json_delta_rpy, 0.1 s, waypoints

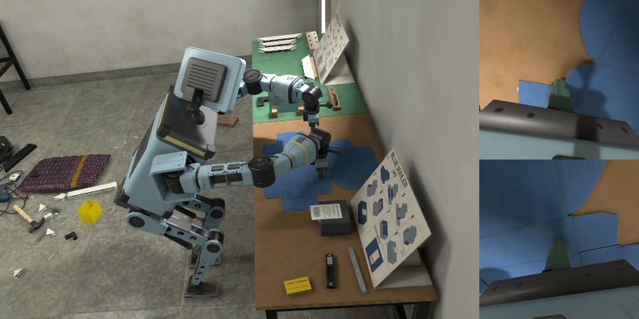R 672 -92 15, 1 0 -100, -1 -100 0, 0. L 671 181 56, 1 0 -100, -1 -100 0, 0. Base. Camera 488 -1554 1326, -9 78 -63, 99 1 -12

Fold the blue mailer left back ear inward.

{"right": {"position": {"x": -1.0, "y": 1.1, "z": -9.0}, "rotation": {"roll": 0.3, "pitch": 0.8, "yaw": 0.5}}, "left": {"position": {"x": 0.4, "y": -22.7, "z": 16.9}, "rotation": {"roll": -0.3, "pitch": -0.1, "yaw": 0.2}}}
